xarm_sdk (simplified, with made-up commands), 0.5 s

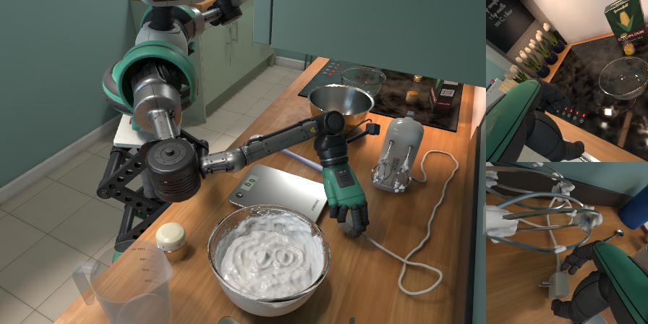R 474 -510 34, 10 2 -100, 17 -99 0, 47, tips 15 15 124, 24 77 126, 7 78 126, -10 43 57, -21 40 52. L 522 221 248, 17 4 -99, -95 -27 -17, 60, tips 15 -9 124, 21 -84 126, 4 -84 126, -12 -85 122, -27 -87 109. Base. Camera 196 -1062 632, 6 79 -61, 100 -8 0
right.set_servo_cartesian([474.4, -509.9, 34.1, 179.9, -5.6, 9.9])
right.set_gripper_position(419)
right.move_thumb(14.8, 15.1, 124.3)
right.move_index(23.8, 77.1, 125.7)
right.move_middle(6.8, 77.8, 125.6)
right.move_ring(-10.0, 42.9, 57.0)
right.move_little(-21.4, 40.4, 51.6)
left.set_servo_cartesian([522.3, 220.9, 248.4, -170.1, -0.2, -74.3])
left.set_gripper_position(531)
left.move_thumb(14.8, -9.4, 124.4)
left.move_index(21.3, -84.4, 125.7)
left.move_middle(4.1, -84.2, 125.5)
left.move_ring(-12.4, -84.8, 121.8)
left.move_little(-27.3, -86.8, 109.3)
base.move(0.0, 0.0, 0.0)

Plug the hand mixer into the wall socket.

right.set_servo_cartesian([473.4, -511.0, 32.6, 179.9, -11.3, 10.0])
right.set_gripper_position(464)
right.move_thumb(15.2, 13.2, 124.3)
right.move_index(23.8, 80.6, 125.6)
right.move_middle(6.7, 80.9, 125.5)
right.move_ring(-9.9, 40.1, 64.8)
right.move_little(-20.8, 39.2, 59.5)
left.set_servo_cartesian([522.1, 220.9, 248.5, -170.1, -0.2, -74.3])
left.set_gripper_position(532)
left.move_index(21.2, -84.6, 125.7)
left.move_middle(4.2, -84.4, 125.6)
left.move_ring(-12.4, -85.0, 121.8)
left.move_little(-27.2, -86.1, 109.4)
base.move(0.0, -0.1, 0.0)
